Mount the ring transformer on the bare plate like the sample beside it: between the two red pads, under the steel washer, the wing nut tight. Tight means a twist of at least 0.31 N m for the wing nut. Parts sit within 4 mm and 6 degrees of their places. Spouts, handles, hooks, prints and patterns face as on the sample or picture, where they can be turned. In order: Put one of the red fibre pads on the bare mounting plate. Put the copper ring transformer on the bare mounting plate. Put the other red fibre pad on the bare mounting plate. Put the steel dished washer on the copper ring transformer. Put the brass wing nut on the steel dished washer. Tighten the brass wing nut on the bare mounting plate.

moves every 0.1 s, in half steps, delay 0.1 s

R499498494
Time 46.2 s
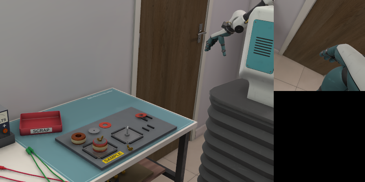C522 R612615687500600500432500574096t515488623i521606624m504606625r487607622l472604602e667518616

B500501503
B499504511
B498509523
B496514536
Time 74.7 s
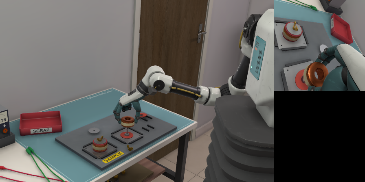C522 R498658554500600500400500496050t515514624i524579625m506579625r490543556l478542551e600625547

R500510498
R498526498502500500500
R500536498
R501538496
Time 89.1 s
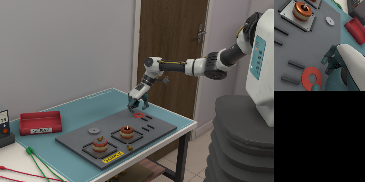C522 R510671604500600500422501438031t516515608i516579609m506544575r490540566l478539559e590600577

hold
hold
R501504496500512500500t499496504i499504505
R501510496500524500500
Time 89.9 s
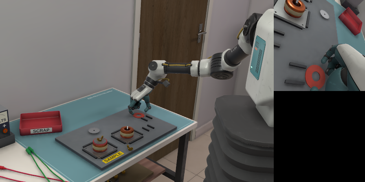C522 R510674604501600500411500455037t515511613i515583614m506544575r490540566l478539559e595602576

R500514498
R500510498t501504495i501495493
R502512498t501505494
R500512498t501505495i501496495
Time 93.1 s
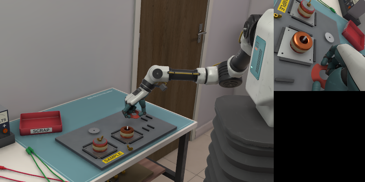C522 R504666572500600500411500455023t517520607i517573607m506544572r490541564l479540558e602612567

R479486415
R483492428500498500500
R487498447
R490502464
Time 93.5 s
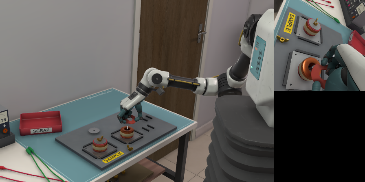C522 R500664556500600500411499454023t517520607i517573607m506544572r490541564l479540558e599620556

R496502479
hold
hold
hold
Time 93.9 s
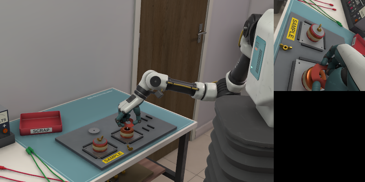C522 R499665553500600500411500454023t517520607i517573607m506544572r490541564l479540558e598622553

hold
R500506498
R500516498502500500500
R500520498
R500516498
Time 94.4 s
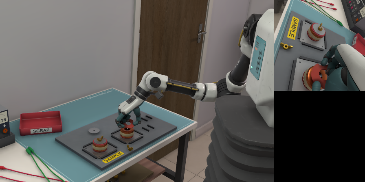C522 R499668553500600500411500454023t517520607i517573607m506544572r490541564l479540558e598622552

R500510498
R500506498
hold
hold
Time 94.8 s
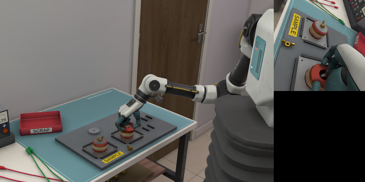C522 R499670553499600500411500454023t517520607i517573607m506544572r490541564l479540558e598623551

hold
hold
hold
R498498500t500498500i500502500
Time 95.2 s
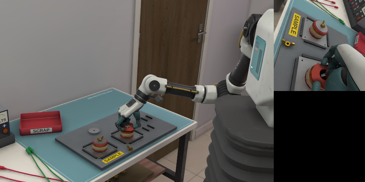C522 R499670553499600500411500454023t517520607i517573607m506544572r490541564l479540558e598623551

Rt498496501i499505500
Rt498495501
hold
hold
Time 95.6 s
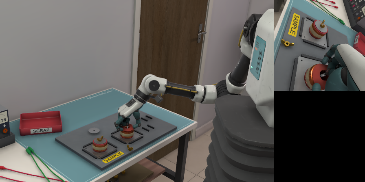C522 R498670553500600500411500454030t515516607i516578607m506544572r490541564l479540558e597623551

Rt501500499
R500494498t500497504i499504506m500500501r500500501l500500501
R500488498t500497504i499505507m500500502r500500502
R500484498t500494508i500505508l500499501
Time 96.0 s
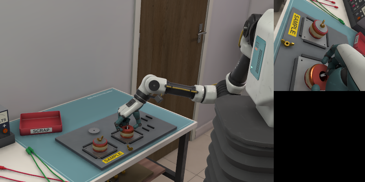C522 R498669553499600500411500454035t515513611i515582613m506544573r490541565l479540558e597623551

R500484498t500496506i500503505
R500486498
R500484498
R494482499498502498500
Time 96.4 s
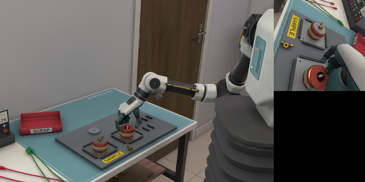C522 R499667553499600500411500454040t515509617i515585618m506544574r490541566l479539559e598622553

R484482501496506497500l500500501
R465484504494510497500t500505492i500495492
R448488509494512497500
R430492514492514497500t501504493i501496493
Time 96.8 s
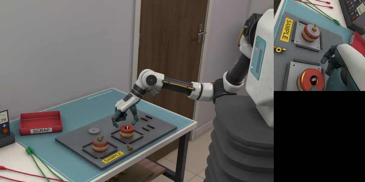C522 R492664554501600497409500460033t515514610i515580611m506544574r490541566l478539560e590622551

R416496517492514497500t501504496i501496496
R410502516492514499500t500501500i500498499l501500499
R408504516494514499500t500502500i501497499m500500498r500500498l501500498
R418510515494514499500t500501499m500499500r500499500l501500500
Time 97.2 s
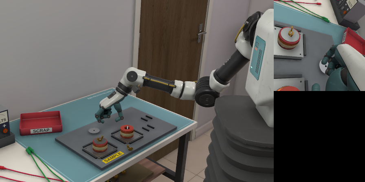C522 R474665558503600491405500469029t516516608i516577608m506544573r490541565l479539559e570618546

R428514513494514499500t500503498i500498499m500500499r500500499l500500499
R450520509494514499500t500499500m500500501r500500501l500500501
R468520506496512499500t501500500i499501500
R487516504t500499500
